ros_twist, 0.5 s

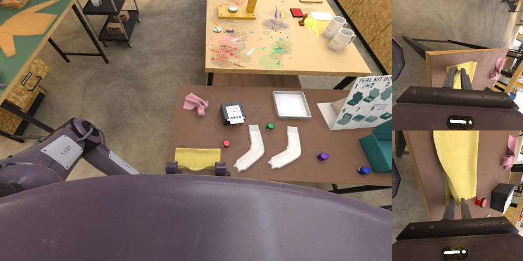R 325 -97 25, 67 0 -75, 75 3 66, 14. L 318 118 25, 67 0 -75, 74 4 67, 14. Base. Camera 116 3 827, 45 2 -89, 5 -100 0

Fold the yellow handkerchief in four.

right_twist: {linear: {x: -0.029, y: -0.001, z: 0.008}, angular: {x: 0.00, y: 0.00, z: 0.00}}
right_gripper: {position: 0.014}
left_twist: {linear: {x: -0.029, y: 0.001, z: 0.008}, angular: {x: 0.00, y: 0.00, z: 0.00}}
left_gripper: {position: 0.014}
cmd_vel: {linear: {x: 0.000, y: 0.000}, angular: {z: 0.000}}
